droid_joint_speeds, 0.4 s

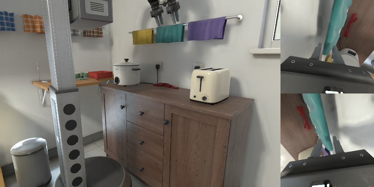R joints 112 4 -105 59 -71 6 50, 724 -76 1331, 46 7 -88, 88 11 47, 36. L joints 117 0 -114 65 -71 8 72, 704 79 1330, 46 6 -88, -88 -11 -47, 36. Torso joints 944. Base. Camera -315 -1018 1080, 58 79 -23, 80 -59 -1

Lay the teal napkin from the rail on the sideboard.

[-0.07, -0.03, -0.03, -0.07, 0.06, -0.03, -0.04, 0.68, -0.08, -0.01, -0.02, -0.05, 0.06, -0.05, -0.01, 0.67, 0.000, 0.000, 0.000, 0.000]
